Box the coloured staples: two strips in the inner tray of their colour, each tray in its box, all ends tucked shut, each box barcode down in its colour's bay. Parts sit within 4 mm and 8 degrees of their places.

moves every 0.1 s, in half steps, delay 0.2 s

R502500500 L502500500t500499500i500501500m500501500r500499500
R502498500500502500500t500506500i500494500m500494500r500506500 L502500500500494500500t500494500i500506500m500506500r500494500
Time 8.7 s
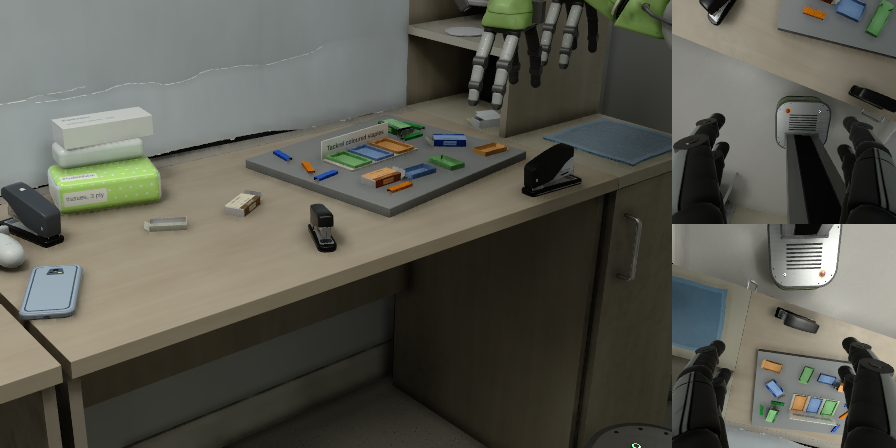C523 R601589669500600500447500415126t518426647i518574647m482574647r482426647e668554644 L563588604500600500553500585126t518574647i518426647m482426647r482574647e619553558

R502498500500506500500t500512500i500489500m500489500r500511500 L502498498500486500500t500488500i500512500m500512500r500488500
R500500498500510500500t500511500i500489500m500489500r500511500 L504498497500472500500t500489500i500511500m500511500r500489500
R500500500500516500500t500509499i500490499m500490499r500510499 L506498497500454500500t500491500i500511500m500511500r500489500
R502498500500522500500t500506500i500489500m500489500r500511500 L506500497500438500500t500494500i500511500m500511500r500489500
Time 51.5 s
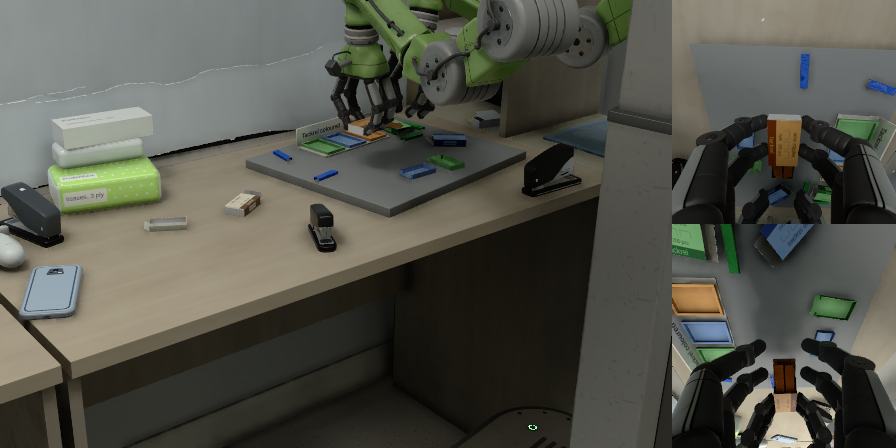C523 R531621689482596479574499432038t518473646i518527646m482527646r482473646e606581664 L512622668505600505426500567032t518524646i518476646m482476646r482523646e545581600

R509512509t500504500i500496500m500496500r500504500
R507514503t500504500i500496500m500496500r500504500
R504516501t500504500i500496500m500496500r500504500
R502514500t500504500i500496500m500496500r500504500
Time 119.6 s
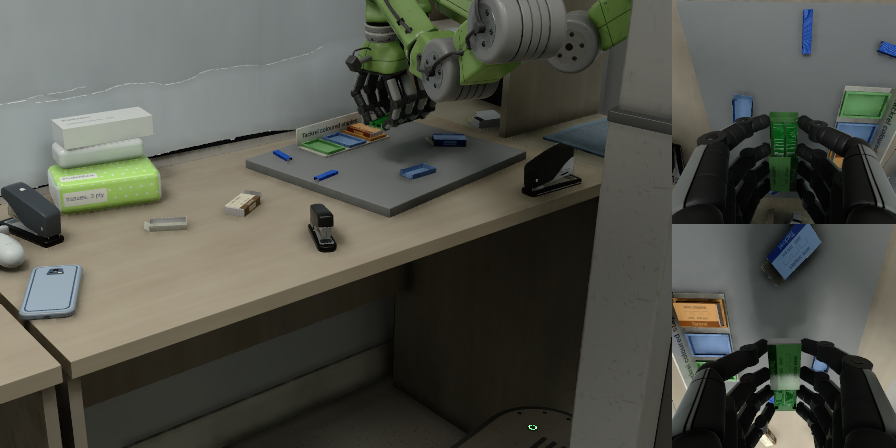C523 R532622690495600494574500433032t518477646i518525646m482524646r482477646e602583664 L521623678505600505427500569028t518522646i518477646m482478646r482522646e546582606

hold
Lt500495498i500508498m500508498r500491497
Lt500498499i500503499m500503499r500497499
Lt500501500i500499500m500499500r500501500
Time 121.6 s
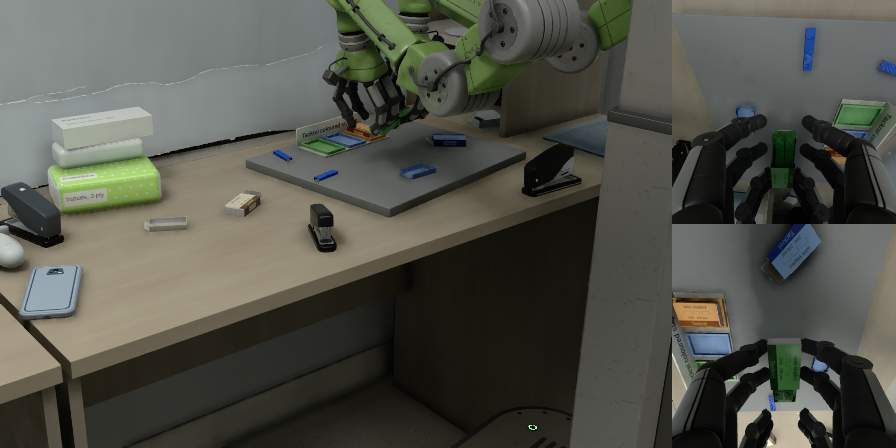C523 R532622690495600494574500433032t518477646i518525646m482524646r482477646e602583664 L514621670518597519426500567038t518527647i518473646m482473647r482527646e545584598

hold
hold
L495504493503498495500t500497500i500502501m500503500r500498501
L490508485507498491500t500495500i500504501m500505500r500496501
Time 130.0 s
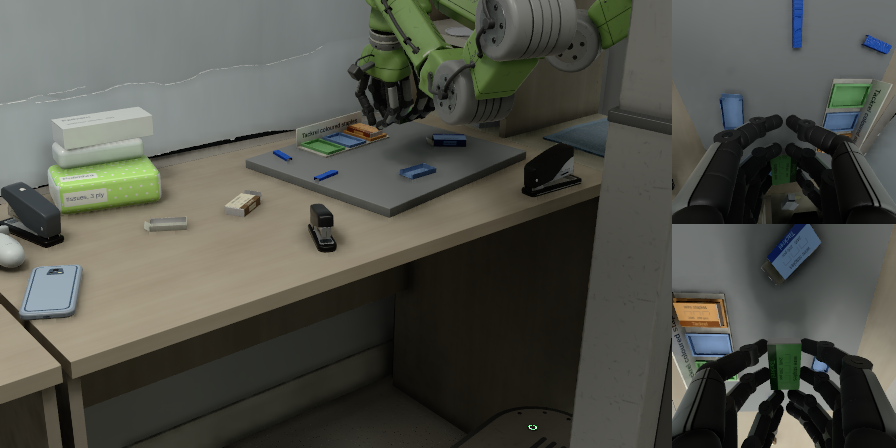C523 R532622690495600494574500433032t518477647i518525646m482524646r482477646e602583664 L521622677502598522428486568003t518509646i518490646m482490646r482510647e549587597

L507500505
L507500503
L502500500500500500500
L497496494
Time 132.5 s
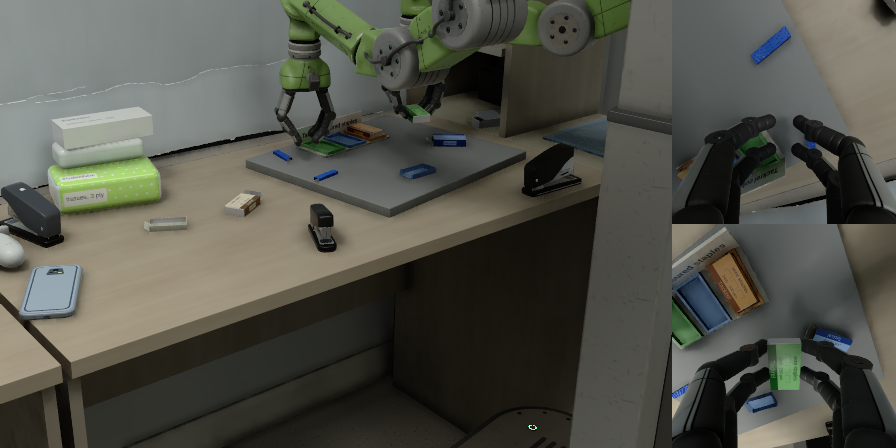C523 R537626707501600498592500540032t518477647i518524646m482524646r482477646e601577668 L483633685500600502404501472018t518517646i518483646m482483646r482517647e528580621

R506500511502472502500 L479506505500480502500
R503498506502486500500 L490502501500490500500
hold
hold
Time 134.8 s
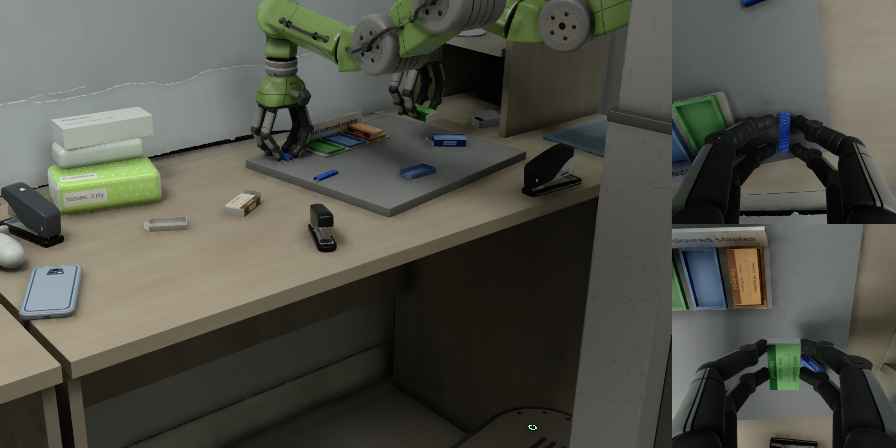C523 R539627713500600500570500571032t518477647i518524646m482523646r482476646e602576669 L473642688500600500416500446018t518517646i518483646m482484646r482517646e521576626

Lt500495500i500504500m500504500r500495500
Lt500495500i500502500m500500501r500498500
Lt500498499i500505498m500504498r500495498
Lt500495497i500509496m500509496r500491496
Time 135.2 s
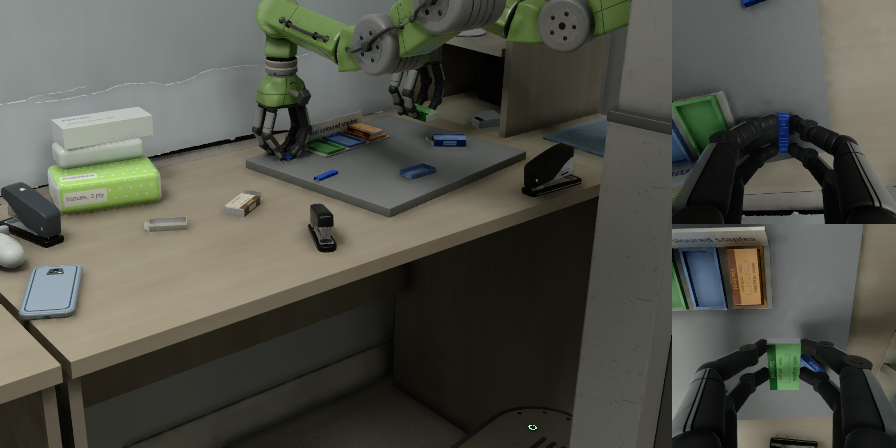C523 R539627713500600500570500571032t518477647i518524646m482523646r482476646e602576669 L473642688500600500416500446009t518512647i518487647m482487647r482512647e521576626

Lr500492496
Ri501488496m501487496r501513496 Lr500493497
Ri501488496m501488496r501513496 L502502498t500496498
Ri501488496m501488496r501513496
Ri501488497m501487497r501513496 Lt500497499m500505498r500494498
Lt500497499i500506498m500507497r500493497
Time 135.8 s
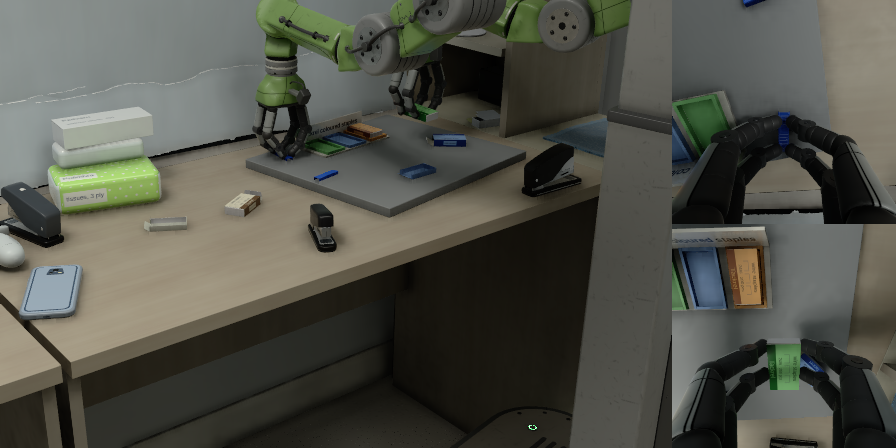C523 R539627713500600500570500571032t518477647i518524646m482524646r482476646e602576669 L473641688499600501416500446001t518508645i518491645m482492645r482509645e521576626

Lt500497499i500508497m500508497r500491497
L501504496t500497499i500509497m500509496r500490496
L503500495500502500500
L507490495500504500500
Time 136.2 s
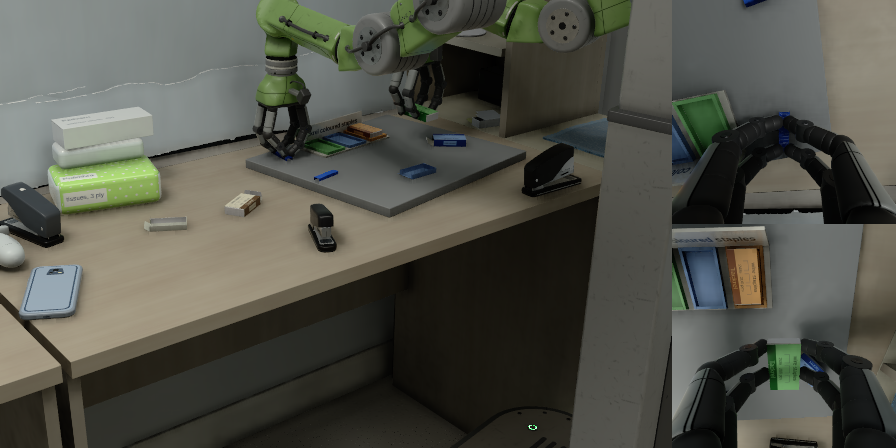C523 R539627713500600500570500571032t518477647i518524646m482524646r482476646e602576669 L473641688499600501416500446000t518506644i518491645m482492645r482509645e521576627

L515480494500508500500
L531472491500518500500t500496498i500508496m500509496
L552472482500532500500
L575476477500546500500
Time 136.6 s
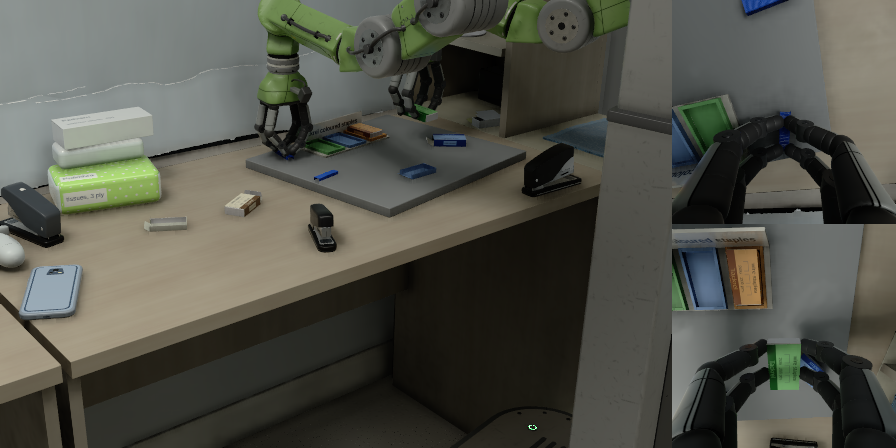C523 R539628713500600500570500571032t518477647i518524646m482524646r482476646e602576669 L475640687499600501414500448000t518507645i518492645m482492645r482509645e522577625

L593480472498556500500
L600486469498562500500
L602492468498566498500
L602496468498566498500
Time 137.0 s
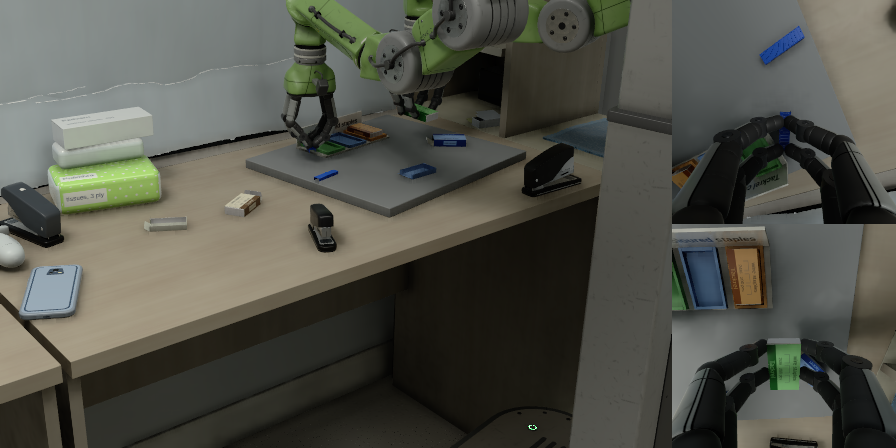C523 R539627713500600500570500571032t518477647i518524646m482524646r482476646e602576669 L489635683499600501403499477000t518507645i518492645m482492645r482509645e532582618

L602498468498564498500
L600502469500562498500
L595504472500560498500
L589506472498556498500
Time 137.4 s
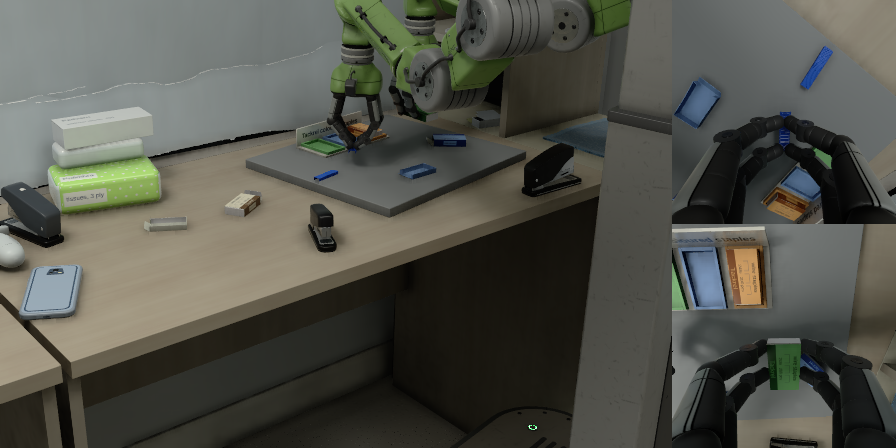C523 R539627713500600500570500571032t518477647i518524646m482524646r482476646e602576669 L511633677499600501403499524000t518507645i518492645m482492645r482509645e544586608

L581508474498550498500
L571508477500544498500
L558506481500538498500
L540504486500526500500
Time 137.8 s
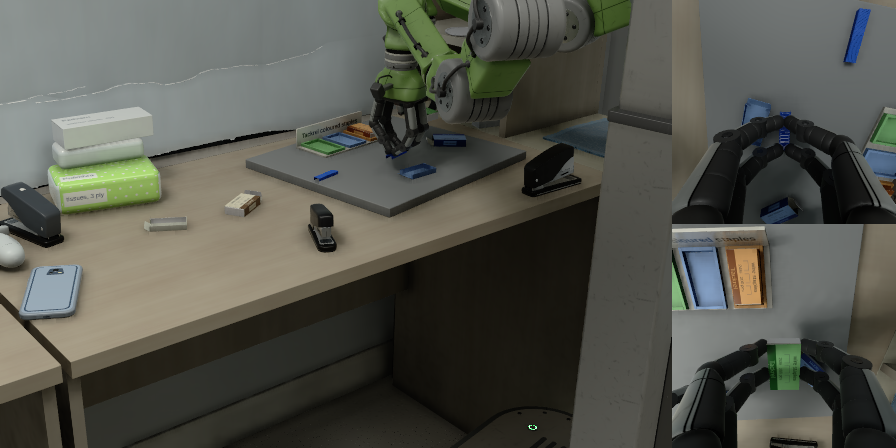C523 R539627713500600500570500571032t518477647i518524646m482524646r482476646e602576669 L530635671499600500421499561000t518507645i518492645m482492645r482509645e551588598

L525502492500516500500
L514500496
L506500497500502498500
hold
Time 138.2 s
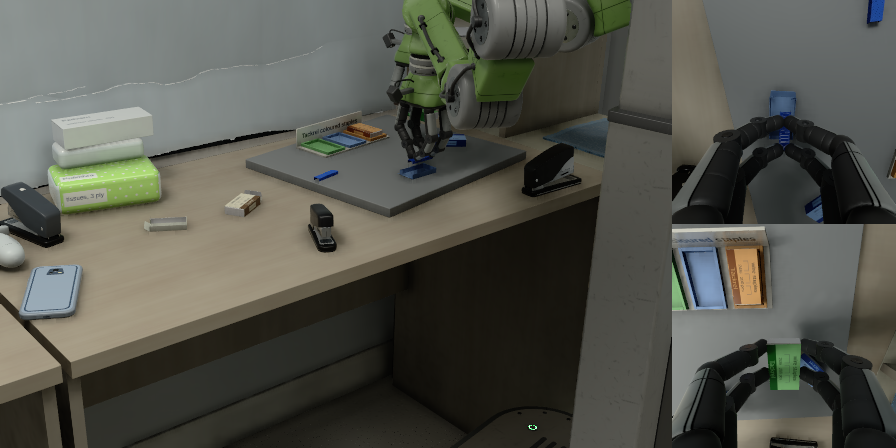C523 R539627713500600500570500571032t518477647i518524646m482524646r482476646e602576669 L539636668499600501435499576000t518507645i518492645m482492645r482509645e554589594

L502500498
hold
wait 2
L499502494
L498506488
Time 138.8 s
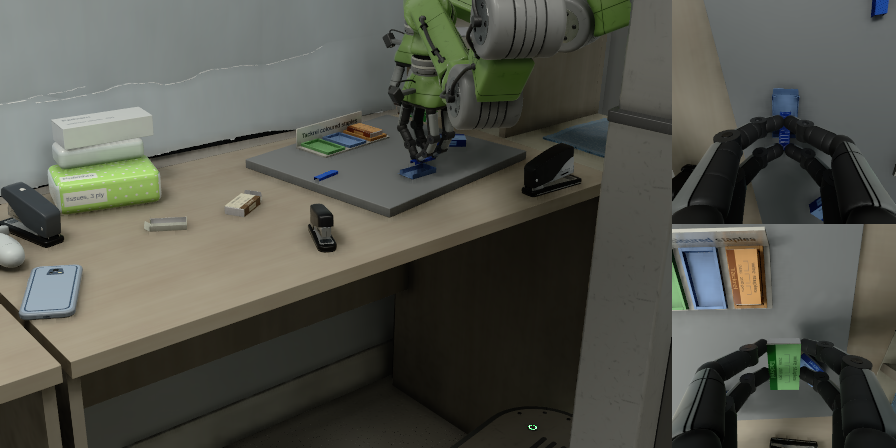C523 R539627713500600500570500571032t518477647i518524646m482524646r482476646e602576669 L540636668500600501436500576000t518507645i518492645m482492645r482509645e554589594

L497510482498502500500
L497514482
L498514488
L499510494
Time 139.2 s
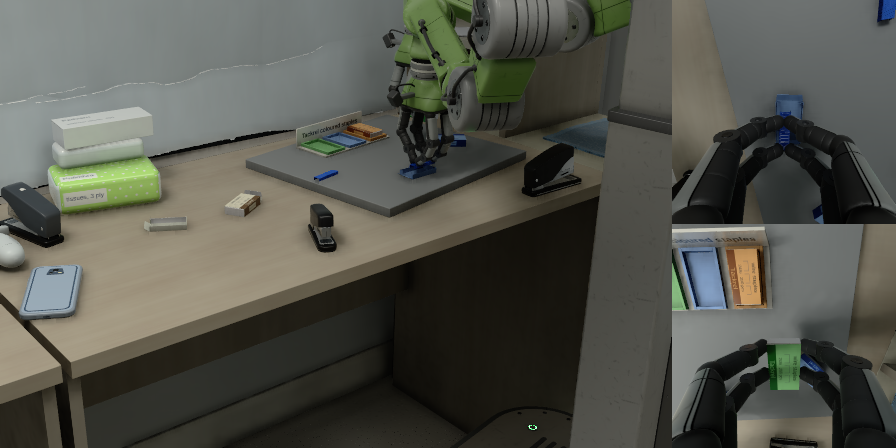C523 R539627713500600500570500571032t518477647i518524646m482524646r482476646e602576669 L539637666500600500436500577000t518507645i518492645m482492645r482509645e554589592

L500504498
hold
hold
hold
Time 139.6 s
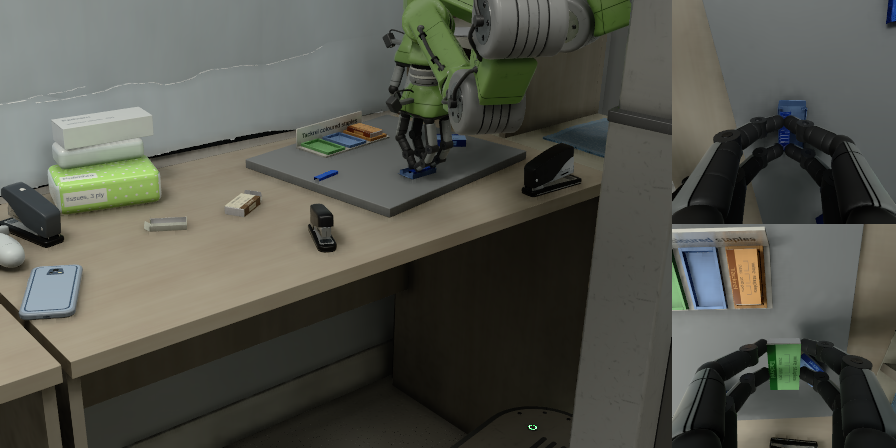C523 R539627713500600500570500571032t518477647i518524646m482524646r482476646e602576669 L539639665500600500436500577000t518507645i518492645m482492645r482509645e554590591

Ri501488496m501487496r501513496 Lt500497499i500506497m500507497r500491496
Lt500502500i500500499m500501499r500498498
Ri501488496m501487496r501513496 Lt500508501i500493501m500494501r500505500
Ri501488496m501487496r501513496 Lt500510502i500491502m500491502r500508501
Ri501488496m501487496r501513496 Li500492502m500491502r500508502
Ri501488497m501487496r501513496 Lm500495501
R495498497i501488497m501487496r501513496
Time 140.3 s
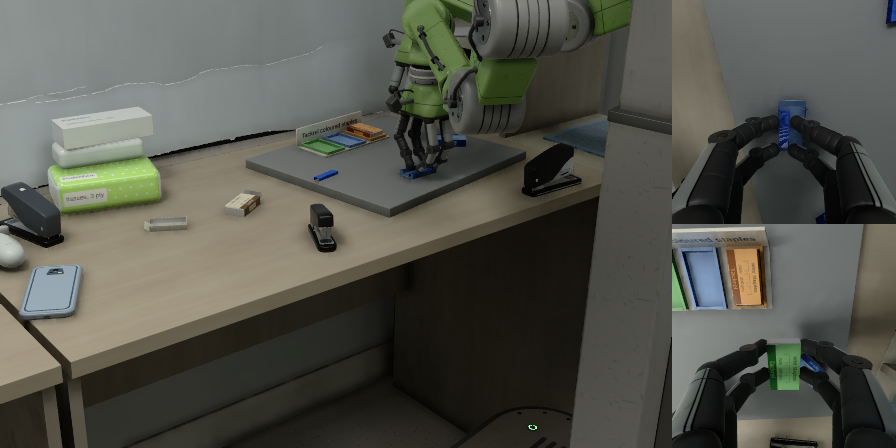C523 R539627713500600500570500571032t518477647i518524646m482524646r482476646e602576669 L539639665500600500436500577013t518515646i518486646m482486646r482514646e554590591

R485498492i501488497m501487496r501513496 L500496498
R466500487 L491490497500498500500
R446502480 L477482497
R427504474i501488496m501487496r501513496 L455478495500494500500
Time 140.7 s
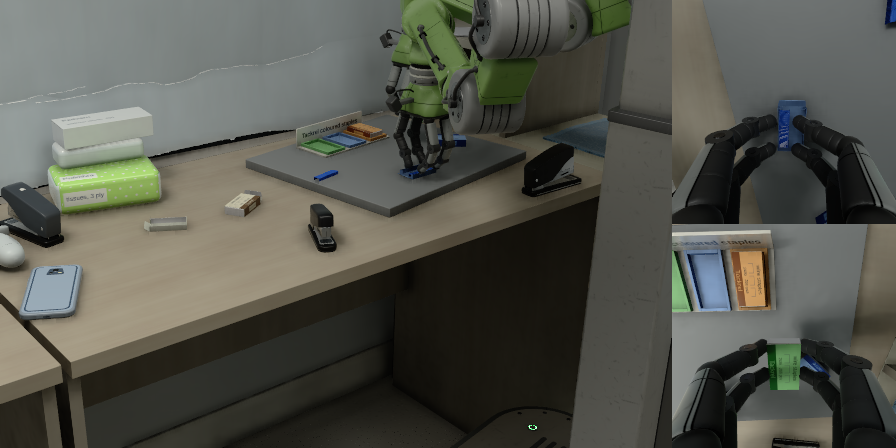C523 R537627712500600500570500571032t518477647i518524646m482524646r482476646e601576669 L538639665500600500436500577017t518517647i518483646m482483647r482517647e554590591

R415504470500500502500i501488496m501487496r501513496 L432478492500492502500
R410502469i501488496m501487496r501513496 L412480491500490502500
R414502468t500508497i501488496m501487496r501513496 L402486491500488500500
R419502470i501488496m501487496r501513496 L397494489500488500500
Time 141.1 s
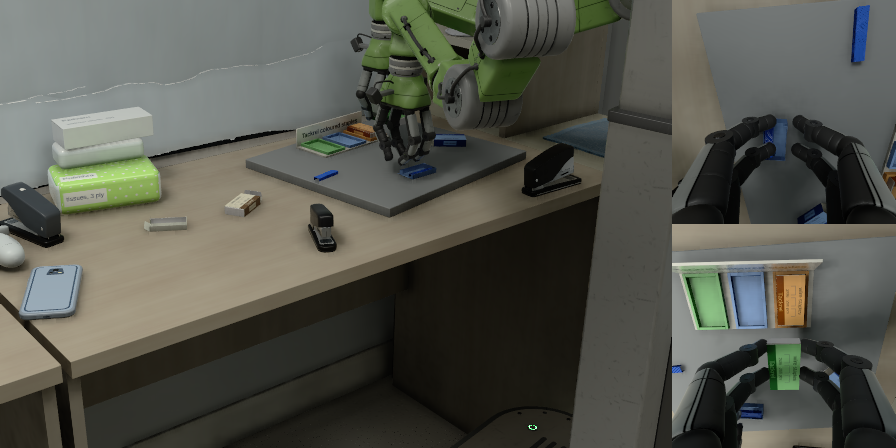C523 R521629707501600500570500571032t518477647i518524646m482524646r482476646e590574672 L527635664500600500433500574017t518517647i518483646m482483647r482517647e553588592

R425502473i501489496m501487496r501513496 L401504489500488502500
R432502476i501489496m501487496r501513496 L414508491500490502500
R440502479i501488497m501487496r501513496 L428510493500492502500
R453500481i501488497m501487496r501513496 L446510494500492502500
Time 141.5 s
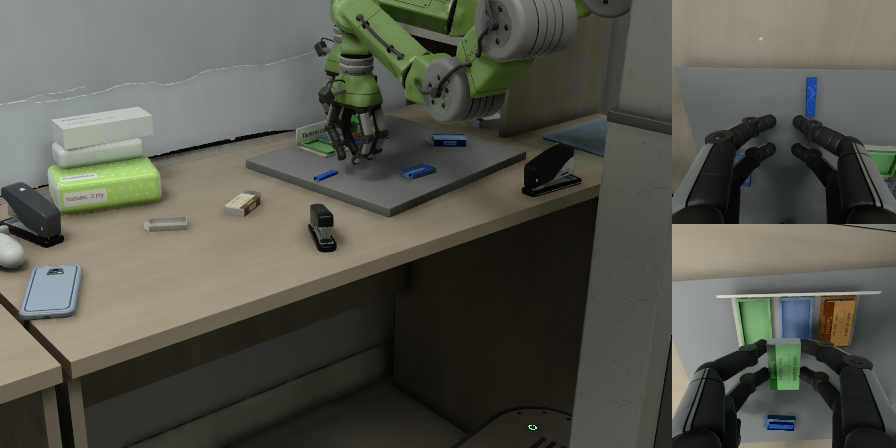C523 R503629701501600500570499571032t518477646i518524646m482524646r482476646e577571673 L506634662501600500426500568017t518517647i518483646m482483647r482517647e547587597

R470500488i501488497m501487496r501513496 L467506495
R485498494i501488497m501487496r501513496 L486502498
R496498499i501488497m501487496r501513496 L496500499
Ri501488497m501487496r501513496 L500498500
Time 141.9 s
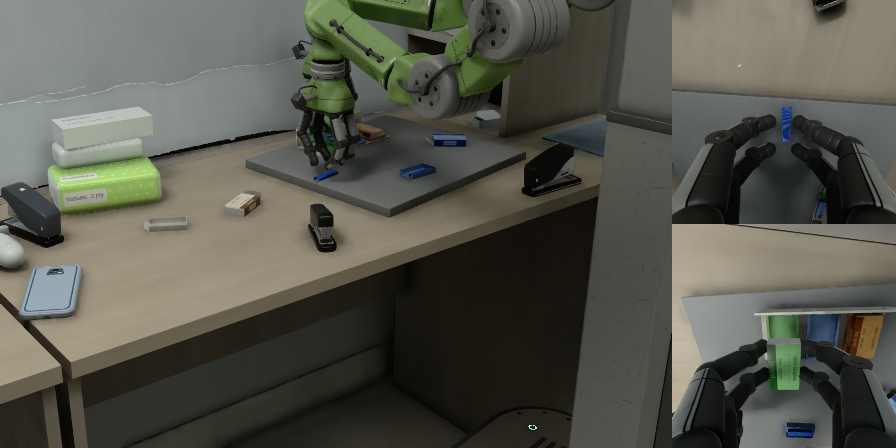C523 R494630697501600500570500571032t518477646i518524646m482524646r482476646e568567673 L495637660501600500424500564017t518517647i518483646m482483647r482517647e542586600

Ri501488497m501487496r501513496
Ri501488497m501487496r501513496
Ri501488497m501487496r501513496
Ri501488496m501487496r501513496
R502498498i501488496m501487496r501513496
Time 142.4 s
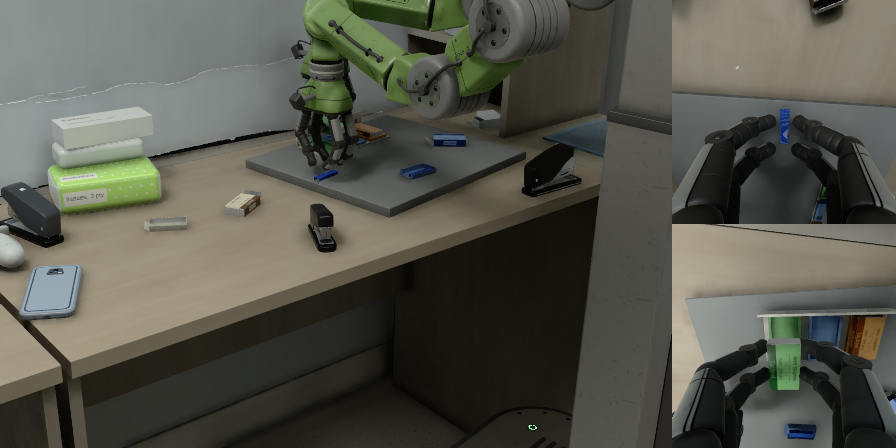C523 R494630697500600500570500571032t518477646i518524646m482524646r482476646e567567673 L495637661500600500424500565017t518517647i518483646m482483647r482517647e542586600

Ri501488497m501487496r501513496
Ri501488497m501487496r501513496
Ri501488497m501487496r501513496
Ri501488496m501487496r501513496
Ri501488496m501487496r501513496
Ri501488497m501487496r501513496
Ri501488497m501487496r501513496
Ri501488497m501487496r501513496 L502498502
Ri501488496m501487496r501513496
Ri501488496m501487496r501513496
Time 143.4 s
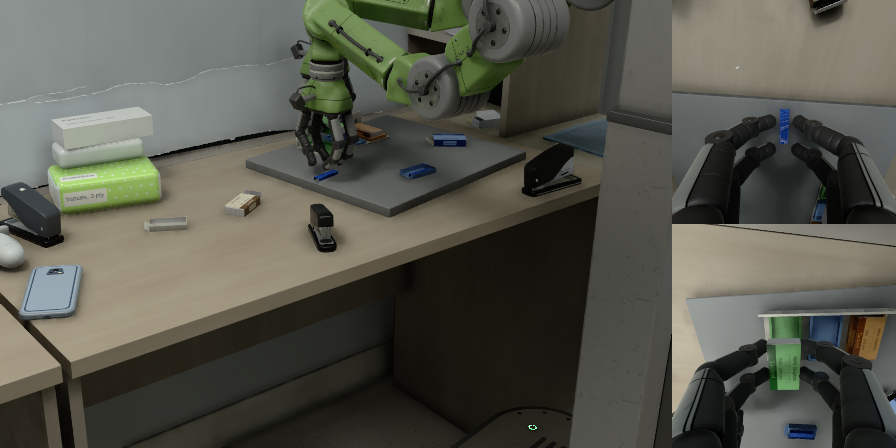C523 R494630697500600500570500571032t518477646i518524646m482524646r482476646e567567673 L495637661500600500424500565017t518517647i518483646m482483647r482517647e542586600

R502500500i501488496m501487496r501513496 L502500498
R500504502i501488497m501487496r501513496 L502504498500498500500
R499508506i501488497m501487496r501513496 L502508500
R494516511i501488497m501487496r501513496 L502512502
R490522514500498500500i501488496m501487496r501513496 L502516500
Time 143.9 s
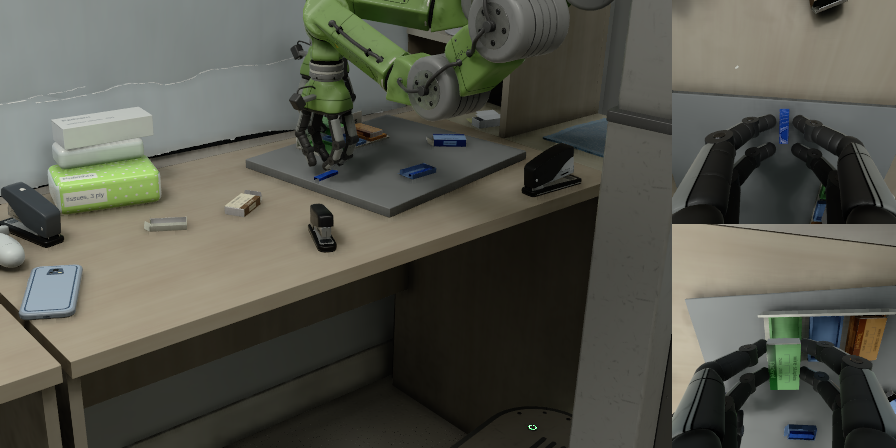C523 R493630697500600500570500571032t518476646i518524646m482524646r482476646e567567673 L495637661500600500423500564017t518517647i518483646m482483647r482517647e542587600

R492524511i501488496m501487496r501513496 L502518500
R495522509i501488496m501487496r501513496 L502516500
R499520504i501488497m501487496r501513496 L502512498
R502516500i501488497m501487496r501513496 L502506498
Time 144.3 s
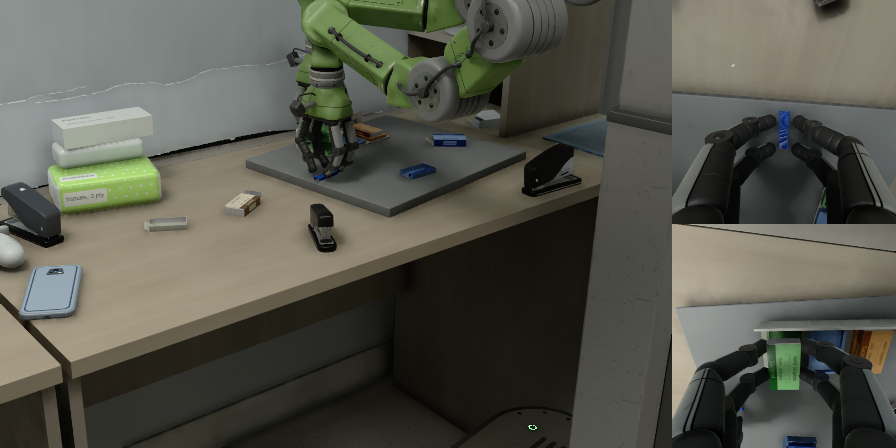C523 R491635700500600500570500572032t518476646i518524646m482524646r482476646e564566675 L495640661500600500423500564017t518517647i518483646m482483647r482517647e542588600

R502512500i501488497m501487496r501513496
R502508500i501488496m501487496r501513496
R502504500i501488496m501487496r501513496
Ri501488496m501487496r501513496
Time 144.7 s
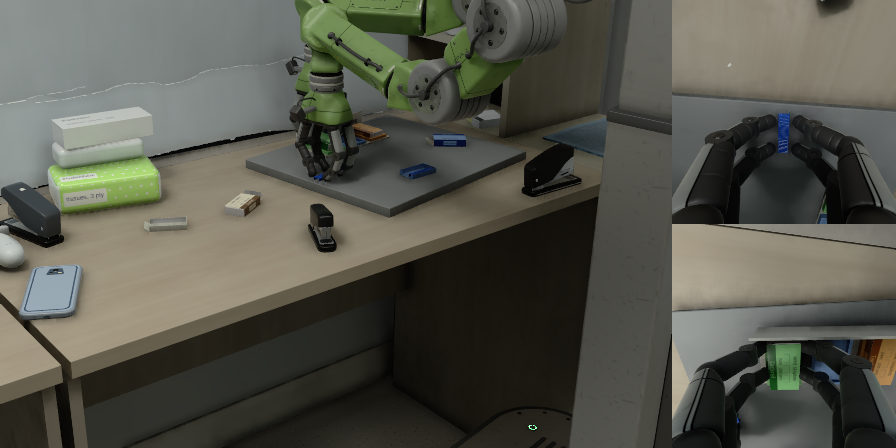C523 R491639701500600500570500572032t518477646i518524646m482524646r482476646e564566675 L495642661500600500423500564017t518517647i518483646m482483646r482517647e542588600

Ri501488497m501487496r501513496
Ri501488497m501487496r501513496
Rt500506498i501491497m501490497r501510497 Lt500497500i500502500m500502500r500497500
Rt500502499i500497499m500497499r500503499 L502502500t500495500i500504500m500505500r500495500
Rt500499500i500501500m500501500r500499500 Lt500495500i500504500
Rt500499500i500501500m500501500r500499500 Lt500495500i500504500m500505500r500495500
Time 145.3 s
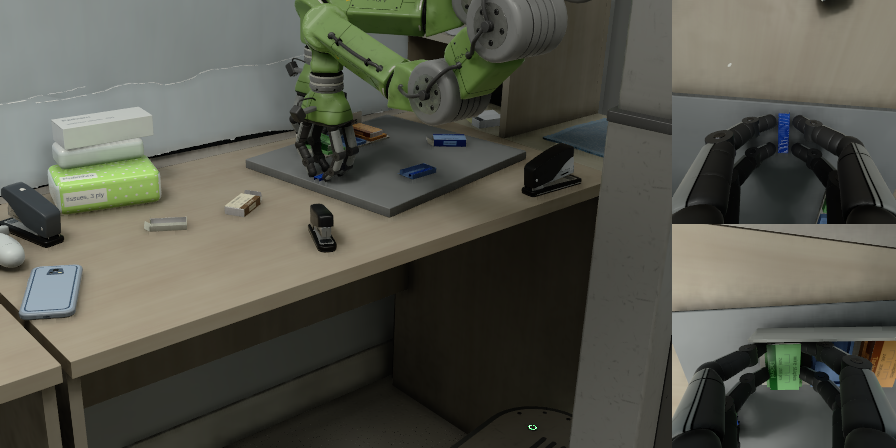C523 R491639701500600500570500572032t518476646i518524646m482524646r482476646e563566675 L495642661500600500423500564017t518516647i518484646m482483646r482517647e542588600

Rt500498500i500501500m500502500r500498500 Lt500495500i500505500m500505500r500495500
Rt500498500i500502500m500503500r500498500 L504504497t500499500i500499500m500501500r500498500
Rt500497500i500503500m500504501r500497500 Lt500496498i500505498m500505498r500495498
Ri500502500m500504501 Lt500494497i500509496m500509496r500491496
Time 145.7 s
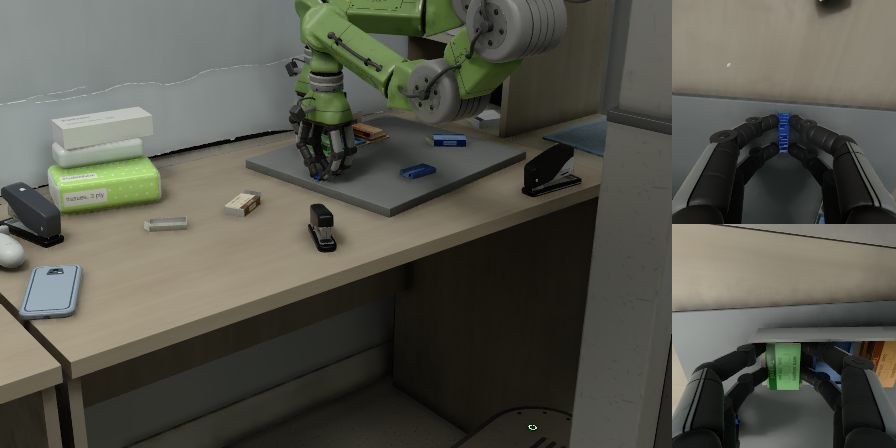C523 R491639701500600500570500572036t518474646i518526646m482525646r482474646e563566675 L495642661500600500423500564009t518512647i518487647m482487647r482512647e542588600

Rt500498500i500502500
hold
Rm500501500
hold
R502496500i500501501r500499500
R506488499500504500500
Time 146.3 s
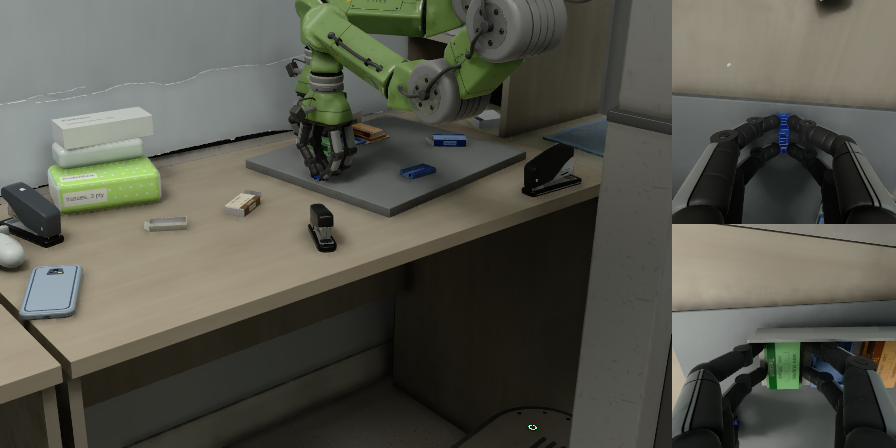C523 R491640701500600500570500572043t518470646i518529646m482529647r482471646e564567675 L495642661500600500423500564006t518511647i518488646m482489646r482511646e542588600

R510478500500510500500
R523464503500522500500
R539452504500538500500
R560454507498558498500 L504500497
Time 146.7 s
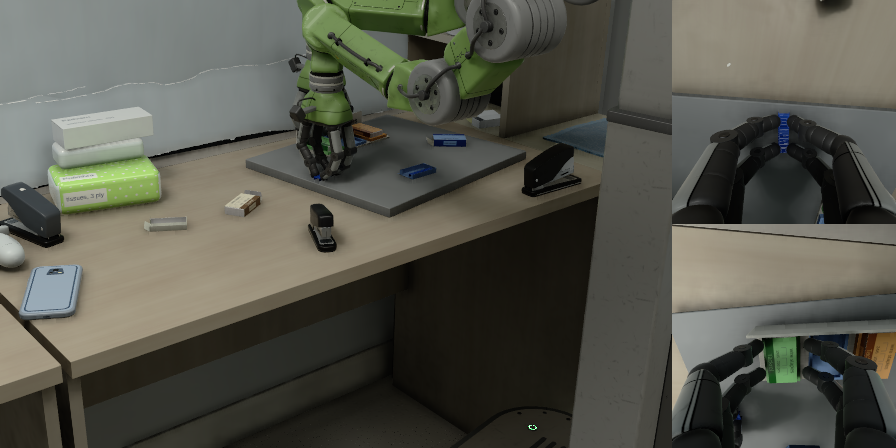C523 R492636701500600500573500568044t518470646i518530647m482530647r482470646e565567675 L495642661500600500423500564006t518511646i518488646m482489646r482511646e542588600

R574462511497574496500 L504498497
R585478512497584496500 L506490499
R589490513496590499500 L510484500t500497499i500505498m500506498r500494498
R593498512496594499500 L527472504500502500500t500497499i500506498m500507498r500492497
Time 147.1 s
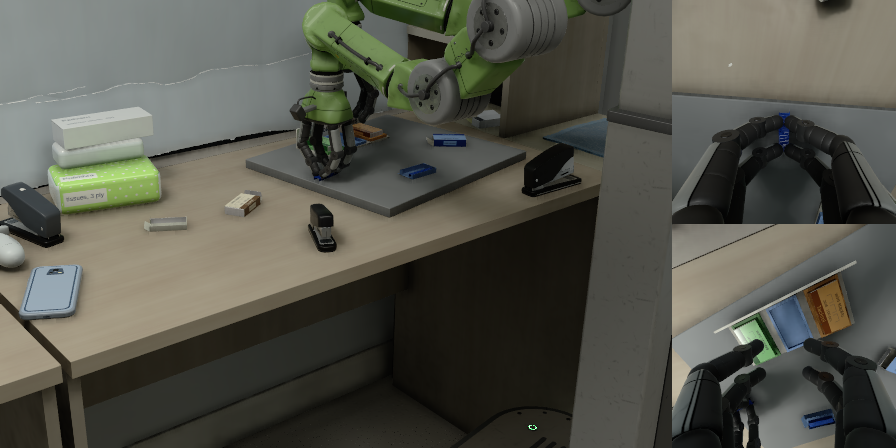C523 R505628703500600499596501529044t518470646i518530647m482530647r482470646e575571674 L495641661500600500423500564000t518507645i518492645m482492645r482509645e542588600

R595500514496596499500 L547468505500506500500t500496498i500507497m500508497r500491496
R595500514496596499500 L570472510500508500500t500495498i500508497m500509496r500489496
R595500512496596499500 L587480513500510500500r500489495
R595502512498594498500 L597488514500512500500
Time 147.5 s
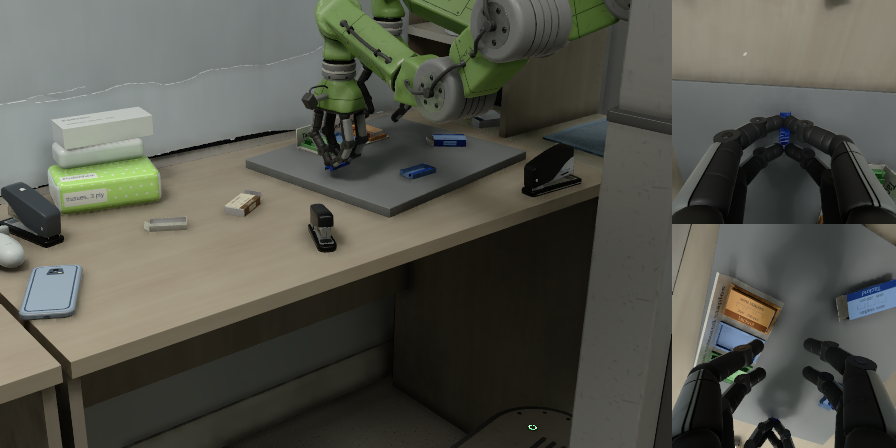C523 R524627706497600497593501462044t518470646i518530647m482530647r482470646e591579671 L502636662500600500425500566000t518507645i518492645m482492645r482509646e544587599

R593504512498592498500 L599494513500512500500
R587512511498588500500 L595502514500510498500
R580522510498582500500 L589506513500510498500
R566532508498568498500 L576508511500508498500e513496494
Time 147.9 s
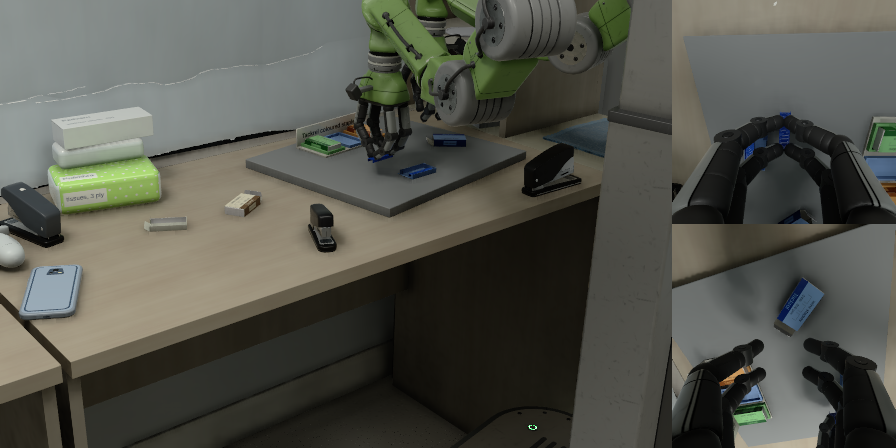C523 R544627708494600498548501412044t518470646i518530647m482530647r482470646e606585667 L522634665499600500430499572000t518506645i518492645m482492645r482509646e550587595

R549534505500552498500e519508489 L564508509500508498500e509498495
R533528501500532500500 L543506506
R518520499500518500500 L525502502502502498500
R508510499 L510500500
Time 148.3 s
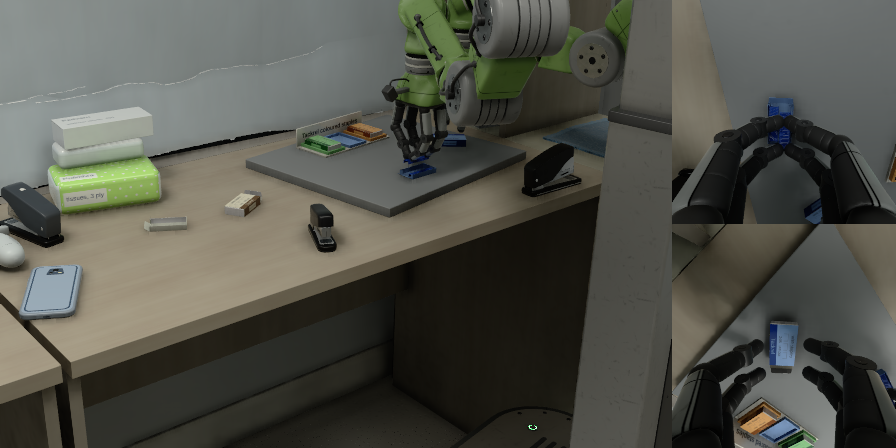C523 R556634710494600499505499400044t518470646i518530647m482530647r482470646e615589661 L537636668499600500435500576000t518506645i518492645m482492645r482509646e553587594

R504504499502502500500 L504500499
L502500500
R502500498500500500500
L502500498500502500500
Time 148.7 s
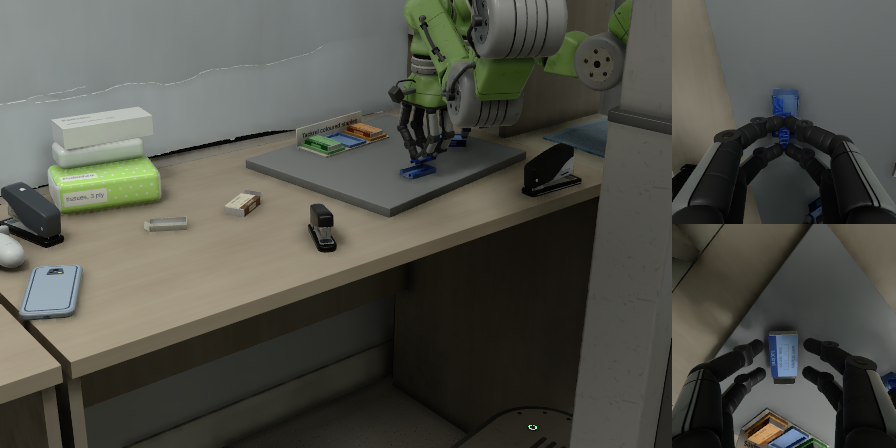C523 R558636710493600500499500400044t518470646i518530647m482530647r482470646e617590659 L540636668500600500435500576000t518506645i518492645m482492645r482509646e554588594

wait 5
L500498498
hold
hold
hold
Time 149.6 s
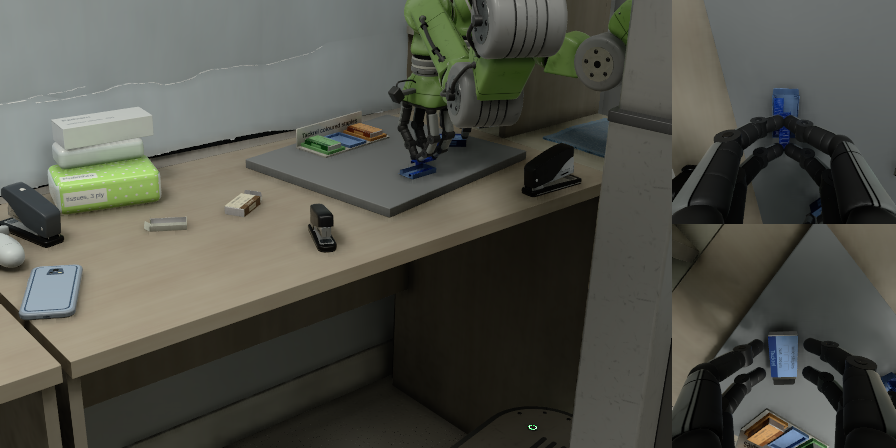C523 R558636710493600500499500400044t518470646i518530647m482530647r482470646e617590659 L540636668500600500436500577000t518506645i518492645m482492645r482509646e554588594

R500502500 L495502497
R500506500 L490506498
R500512498 L483510496
R500516498502500502500 L483514496
R502518498 L490512498
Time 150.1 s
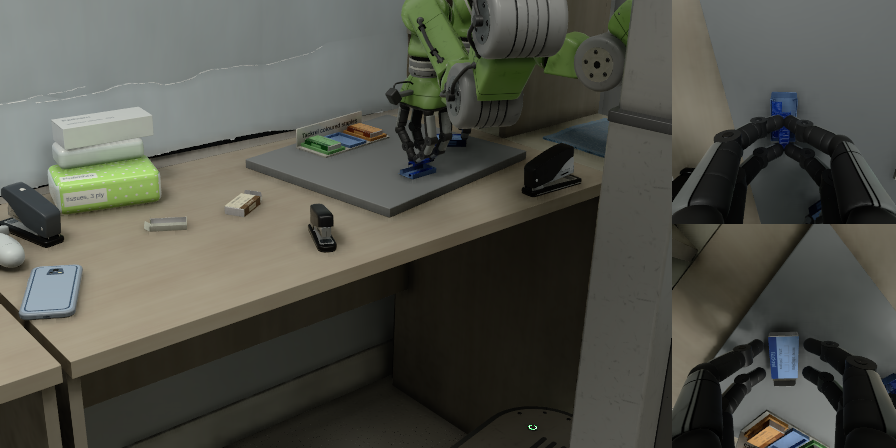C523 R558637711493600500499500400044t518470646i518530647m482530647r482470646e617590659 L538637668500600500436500577000t518506645i518492645m482492645r482509646e553588594

R502516498 L496510499
R502512498
R502506498
R500502500
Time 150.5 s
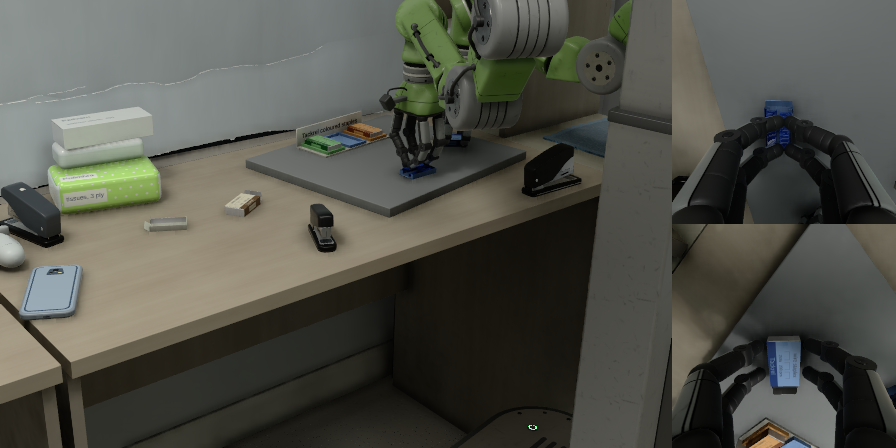C523 R558641711493600500499500400044t518470646i518530647m482530647r482470646e618592659 L536639668500600500436500577000t518506645i518492645m482492645r482509646e553589594

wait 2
Rt500502500i500497500m500497500r500502500 Li500508496r500490495
Rt500505500i500495500m500495500r500504500 Lt500501499i500501498m500502498r500497497
Rm500495500r500504500 Lt500513501i500489501m500489500r500510500
Rt500505500i500495500m500495500r500504500 Lt500521502i500480502m500480502r500518501
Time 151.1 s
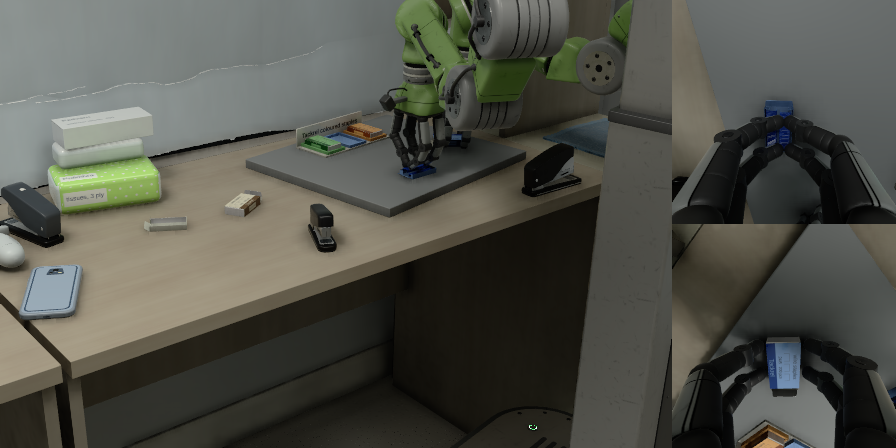C523 R558641711493600500499500400043t518472646i518530647m482528647r482471646e618592659 L536639668500600500436500577000t518507645i518492645m482492645r482509646e553589594

Ri500495500r500504500 Lt500518501i500481502m500481502r500519502
Ri500495500m500499500r500499500 Lt500510500i500488501m500488501r500512501
Rt500499500i500494500r500499500
hold
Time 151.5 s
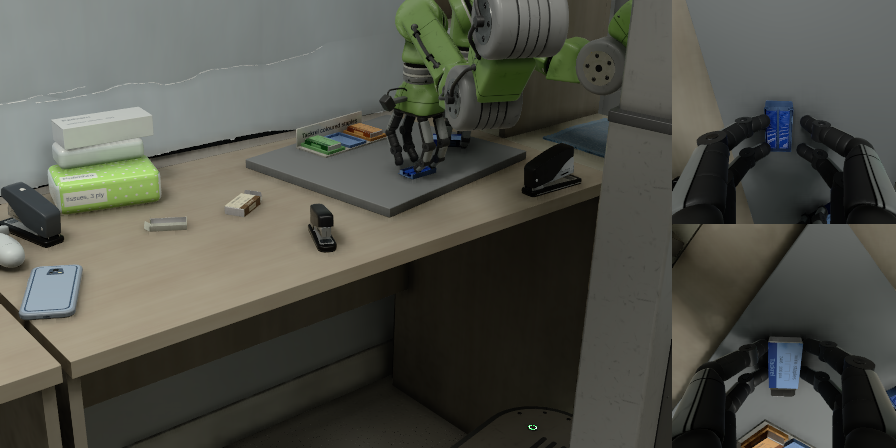C523 R558641710493600500499500400036t518476647i518528647m482525647r482474647e618592659 L536639668500600500436500577036t518527646i518475646m482475647r482525647e553589594

Rt500504499i500494498m500494498r500506499
R502502500t500508498i500489497m500488497r500512498
Rt500511497i500486496m500485496r500515496
R502500500500500500500m500486496 L500496498
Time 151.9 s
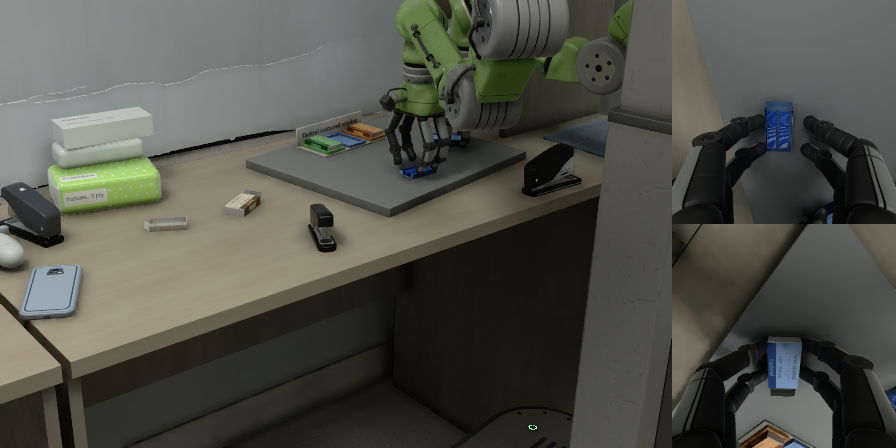C523 R558641710493600500499500400034t518476646i518526647m482524647r482474646e618592659 L536639668500600500436500577041t518529646i518472647m482472647r482528647e553589594

L499492496
L500490490
L500488486
R502498498 L498490486
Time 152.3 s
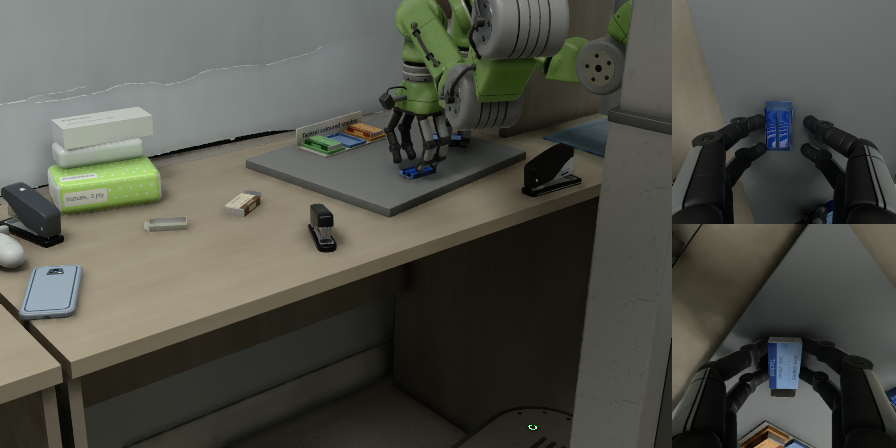C523 R558641711493600500499500400032t518478646i518525646m482523646r482476646e618592659 L536638667500600500436500577041t518529646i518472647m482472647r482528647e553589593

R502496498 L497492490
R500488498 L499496492
R496478499500494500500
R487470494500480498500
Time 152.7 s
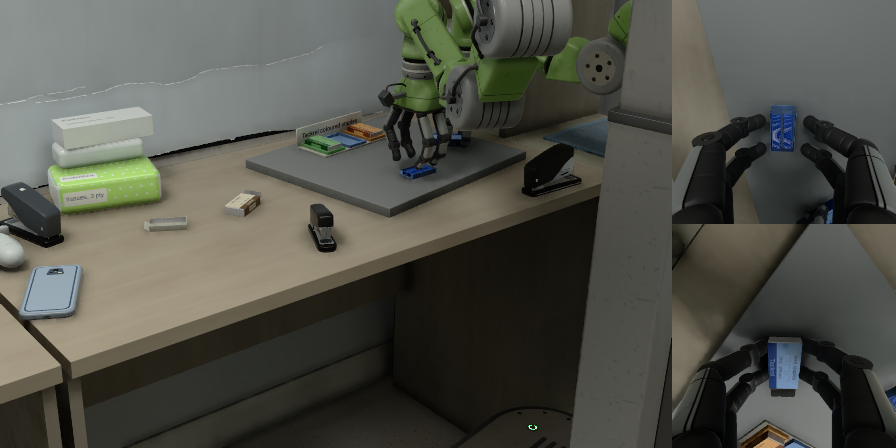C523 R558641710493600500499500400032t518478646i518525646m482523646r482476646e618592659 L535637665500600500436500577041t518529646i518472647m482472647r482528647e553588592

R476466491501462496500
R464464487501440496500 L500498498
R453464483501424494500
R451466483501422494500
